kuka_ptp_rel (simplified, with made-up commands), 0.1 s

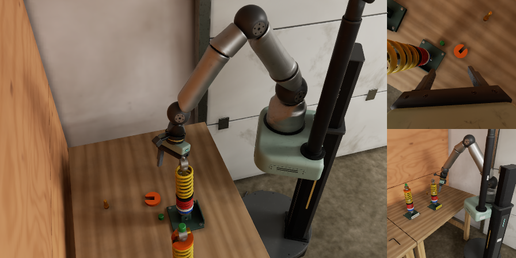R joints -39 29 -2 116 21 23 -46, 428 331 153, 11 25 -96, 91 -42 0, 80. Torso joints 534. Base. Camera 157 1212 1168, 15 -73 -67, -98 -21 0

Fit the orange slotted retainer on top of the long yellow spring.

PTP_REL {A1 -2.12, A2 1.81, A3 -2.16, A4 -1.36, A5 0.15, A6 0.11, A7 4.20}
